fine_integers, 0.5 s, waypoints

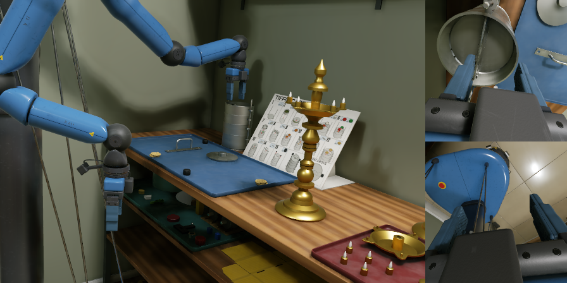R 190 -216 815, 0 0 -100, 0 -100 0, 94. L 615 493 1072, 3 1 -100, -83 -56 -3, 60. Base. Camera 298 -1285 1308, 13 96 -24, 99 -11 8
18996,-21615,81501,31370,-4,-51,9400,61533,49340,107189,-27536,14610,-340,5980,0,0,0

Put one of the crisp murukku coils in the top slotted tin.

18963,-21631,81526,31373,-3,-40,9400,47005,40049,102354,-29900,6908,-1268,5979,2,-2,-1
